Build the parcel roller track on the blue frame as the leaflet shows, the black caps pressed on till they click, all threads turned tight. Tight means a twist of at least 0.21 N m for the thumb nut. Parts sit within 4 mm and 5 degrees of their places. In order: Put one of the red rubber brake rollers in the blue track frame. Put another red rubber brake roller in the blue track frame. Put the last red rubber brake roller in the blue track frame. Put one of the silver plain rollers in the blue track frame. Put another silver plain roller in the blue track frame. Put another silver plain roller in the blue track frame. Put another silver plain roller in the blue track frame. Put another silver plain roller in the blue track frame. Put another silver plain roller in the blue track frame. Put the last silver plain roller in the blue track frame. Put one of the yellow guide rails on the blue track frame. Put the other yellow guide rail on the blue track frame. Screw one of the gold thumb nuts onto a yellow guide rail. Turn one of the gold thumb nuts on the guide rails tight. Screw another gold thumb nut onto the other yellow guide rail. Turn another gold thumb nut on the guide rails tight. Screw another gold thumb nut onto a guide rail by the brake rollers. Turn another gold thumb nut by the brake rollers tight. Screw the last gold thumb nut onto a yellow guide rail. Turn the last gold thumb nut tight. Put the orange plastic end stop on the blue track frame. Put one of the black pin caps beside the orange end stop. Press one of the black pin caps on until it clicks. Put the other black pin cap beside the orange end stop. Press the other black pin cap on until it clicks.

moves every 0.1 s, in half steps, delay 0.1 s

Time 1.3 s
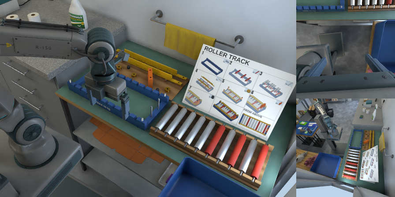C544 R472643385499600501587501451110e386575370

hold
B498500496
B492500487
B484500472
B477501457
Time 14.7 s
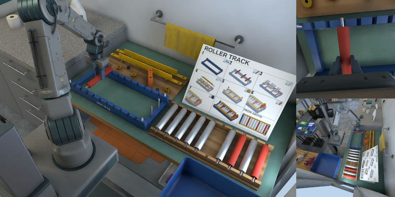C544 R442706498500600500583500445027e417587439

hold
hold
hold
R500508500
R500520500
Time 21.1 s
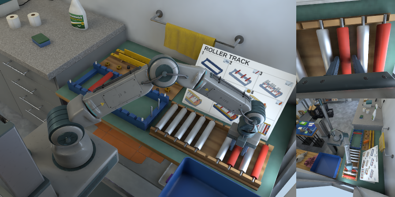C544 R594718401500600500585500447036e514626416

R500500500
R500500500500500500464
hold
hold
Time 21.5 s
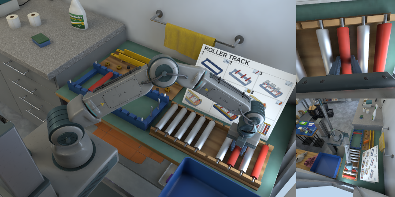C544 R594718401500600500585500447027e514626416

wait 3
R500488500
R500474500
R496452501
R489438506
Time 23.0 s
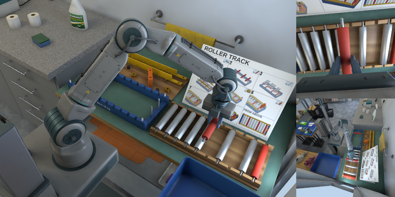C544 R564695420501600500584499446027e485597427

R404498565e425458515
R404498565e426462512
R404498565e428466508
R404498565e430468504
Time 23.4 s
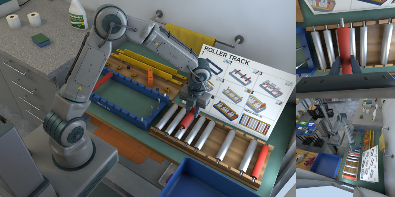C544 R543696433501600500584500446027e469589429

R404498565e432472500
R402498563501502502500e434474496
R402500563
R405498564
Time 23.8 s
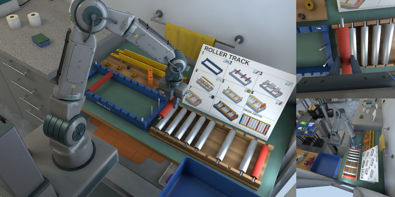C544 R522696446500600501583500445027e455583428

R405498564
R405500564
R402502563
R404504565
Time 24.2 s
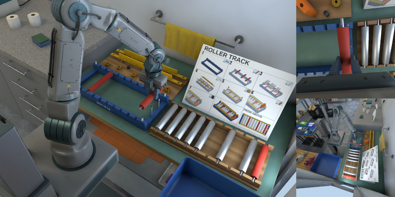C544 R502696459500600500583500445027e444580425

R404508565
R407516562e458502515
R416530555
R432540546500502500500
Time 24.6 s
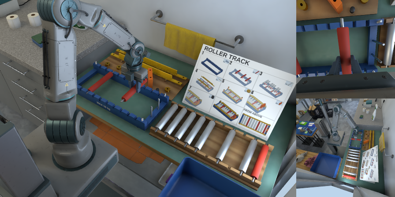C544 R483700471500600500584500445027e436581428

R458540528
R480532513
R494518502
hold
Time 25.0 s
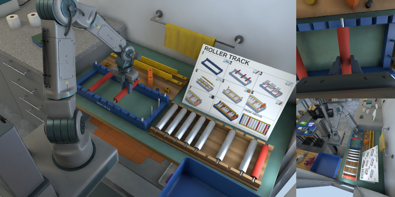C544 R477707475500600500583500444027e434583434

hold
hold
R503510500
R503520500
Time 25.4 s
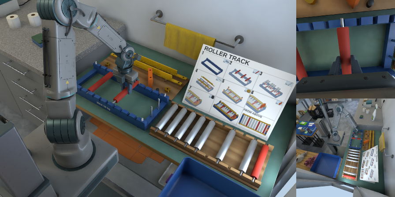C544 R477707475500600500583500444027e435583434

R500528500
R500526500
R499522498
R500518500500498500510
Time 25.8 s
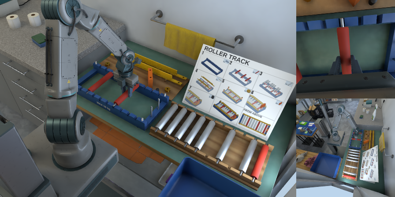C544 R477712475500600500583500444027e436585437

R500510500500498500506
hold
hold
hold
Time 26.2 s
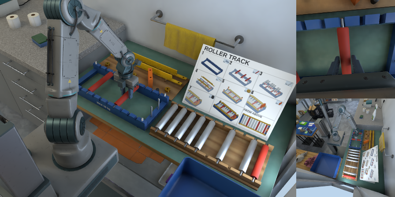C544 R477714475500600500583500445033e437586439

hold
R500488500
R502476499
R509460493
R523450484
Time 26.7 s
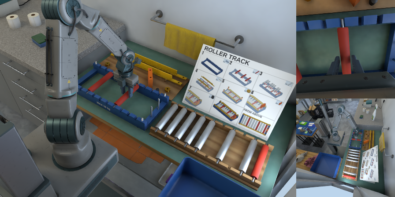C544 R478710475500600500583500445033e436584436

R550452466499500498500
R576462451498500497500
R593474440498500497500
R596484435498500497500
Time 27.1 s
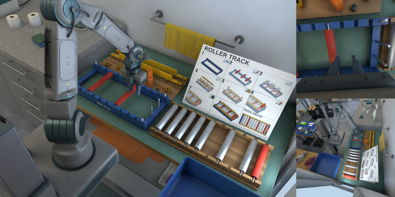C544 R492701466502600499584498445033e440581429

R598492434498500497500e536506505
R599496435496500495500e539512511
R598500437496500495500
R598500434496500495500
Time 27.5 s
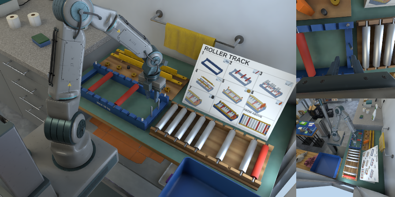C544 R510700454504600498583496445033e446582430

R598500434496500495500
R598500437
R598500437498500497500
R598500434498500494500
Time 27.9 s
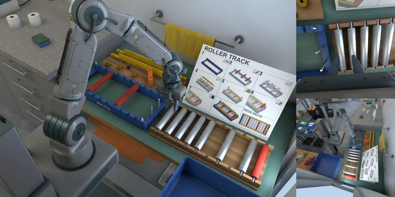C544 R533700440506600496583492445033e462587431

R598500434498498494500e560526502
R596500435496500495500
R598500437496500495500
R598500437
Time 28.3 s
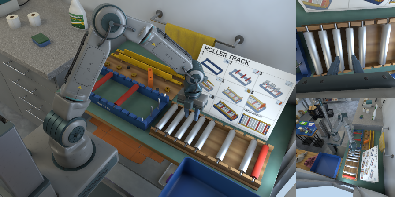C544 R554700426510599494583488446033e475593430

R598500434499500496500
R599500435498500494500
R598500437
R598500437496498495500
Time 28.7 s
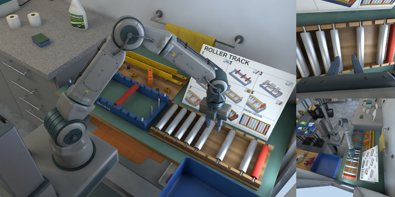C544 R575700413512599493583486446033e490601426

R598500434e566554474
R596502435498500494500
R596506435498500494500
R595510436498500494500
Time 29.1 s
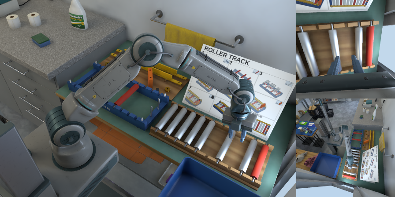C544 R595701400515598490583482447033e505613419

R590516443
R578524450498500497500
R553526467
R528524484
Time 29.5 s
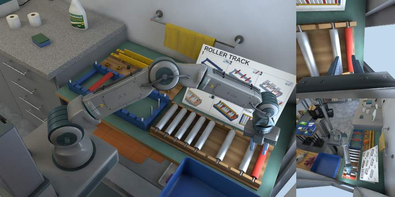C544 R611705390516598489583480447033e516628410

R509514495500500497500
hold
R500500500
hold
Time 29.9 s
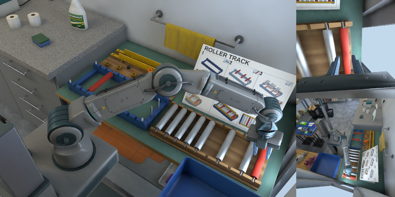C544 R612707389518598489583479447033e517630409

R500502500
R502510499
R503522498
R508540494
R509548493
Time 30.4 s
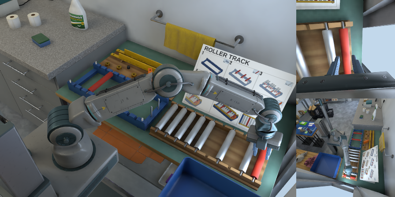C544 R613710389518598489583479447033e519633408

R506542495
R503528498
R502512499
hold
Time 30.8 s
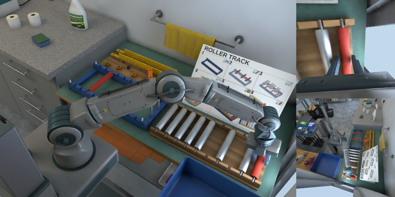C544 R614718388518598489583479447033e520637408

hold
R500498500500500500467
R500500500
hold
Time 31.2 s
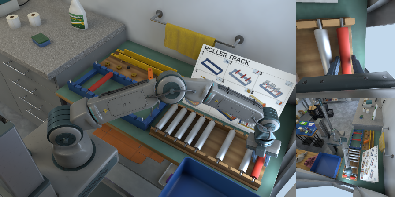C544 R614718388518598489583479447027e520637408

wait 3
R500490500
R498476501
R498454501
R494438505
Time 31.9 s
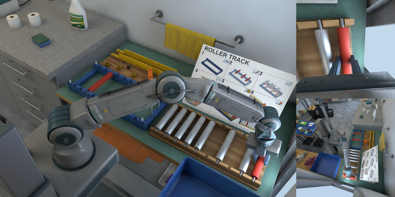C544 R614715388517598489583479447027e520635407

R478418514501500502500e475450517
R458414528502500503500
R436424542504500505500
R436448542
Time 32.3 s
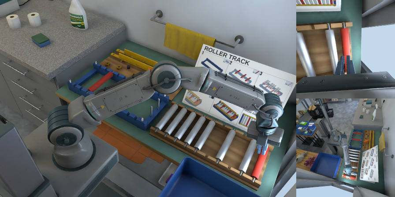C544 R608699392517598490583481447000e512621412

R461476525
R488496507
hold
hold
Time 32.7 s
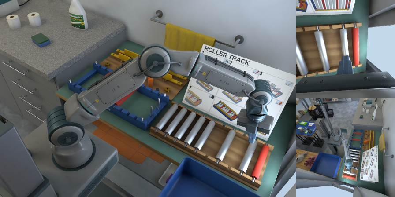C544 R601694396516598491583482447000e508616415

R500500500
R506504495
R514510489499500498536
R528522481
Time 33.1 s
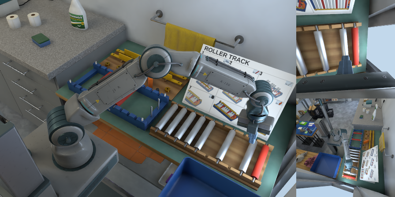C544 R602694396515598491583482447000e508616414

R540534474499500498500
R544544471499500498500
R539546475498500497500
R523536484
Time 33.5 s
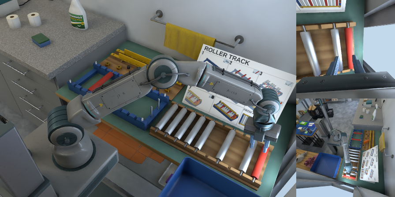C544 R610702390516598490583481447036e516628409

R512524493
R503512498
hold
hold
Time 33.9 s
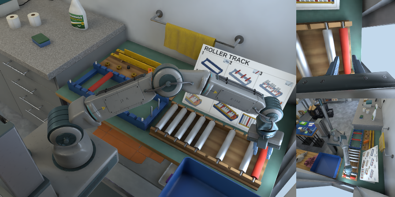C544 R612707389517598489583480447036e518630409

hold
R502510499
R505522496499500498500
R508540494
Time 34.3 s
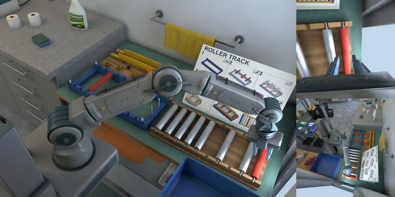C544 R613709389518598489583479447036e518631409

R508548494
R506544495
R506528498
R503512500
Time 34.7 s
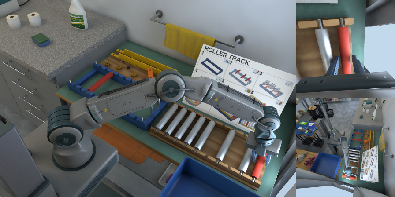C544 R614717388518598489582479448036e520636408

hold
hold
R500500500500500500464
hold
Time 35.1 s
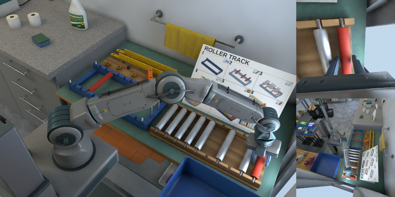C544 R615718388518598489582479448032e520637408

hold
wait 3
R500488500
R500476500
R498454501
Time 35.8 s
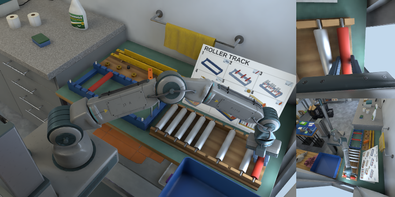C544 R615717388518598489582479448027e520636408

R492436503
R478418514501500502500
R458412528502500503500e464432525
R436422542504500505500e449420539
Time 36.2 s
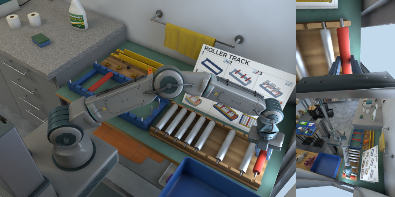C544 R613706389518598489582479447027e517629408

R421440551504500505500
R411460559502500506500
R405476561502502506500
R402488563
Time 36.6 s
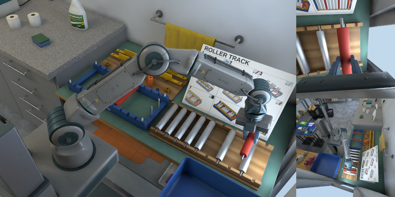C544 R595692400514599492583484447027e501608418

R402494563504500505500
R402496563504500505500
R404498562502500506500e431456528
R404500565502500506500
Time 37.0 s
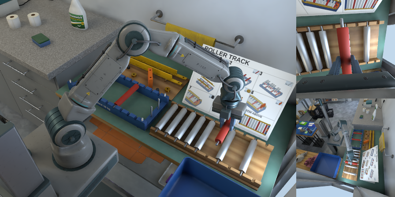C544 R574691413512599494583487446027e485597424

R404500565502500506500
R404498562504502505500
R404498562
R404498565504500505500
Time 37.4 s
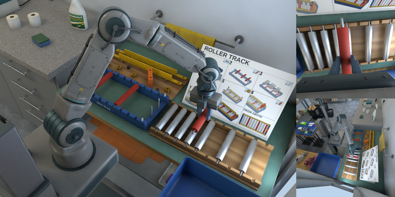C544 R554691425508600496583491445027e471589426

R404500565502500506500
R404500562502500506500e437476501
R404500562502500506500
R404502562504500505500
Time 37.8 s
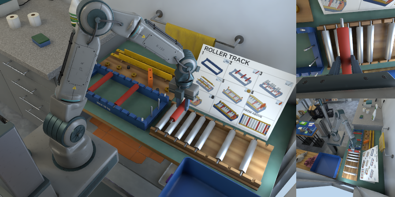C544 R536692437506600497583494445027e461584426

R405508564504500505500
R407520562
R410530560502500503500
R424546549504500505500
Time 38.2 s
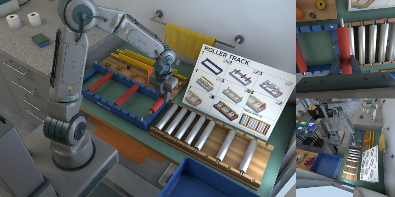C544 R513695451503600499583497445027e449581424

R443556537
R469552522501502504500
R486536508
R498516501
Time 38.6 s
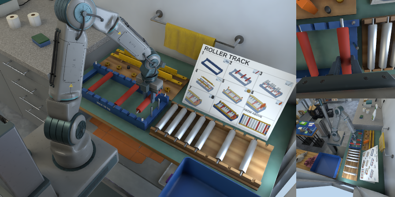C544 R503705458500600500583500444027e449583430

hold
R500498500
hold
R500502500
R500510500
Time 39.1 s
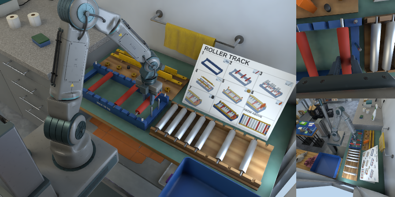C544 R503706458500600500583500444027e450584430

R500520500
R500526500
R500526500e508512519
R502522499e506512518
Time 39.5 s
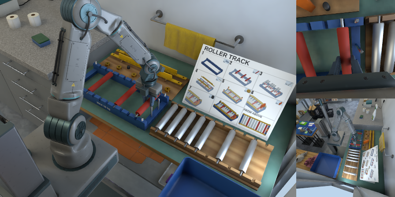C544 R503711458500600500583500444027e452586434

R500518500502500499510
R499510498502500499506
hold
hold
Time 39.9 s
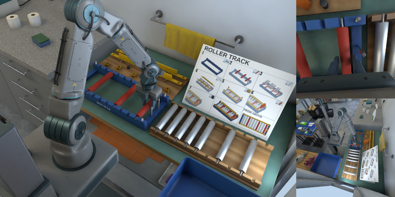C544 R503714458500600501583500444033e453587435

hold
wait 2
R500490500
R502478499
R509464495
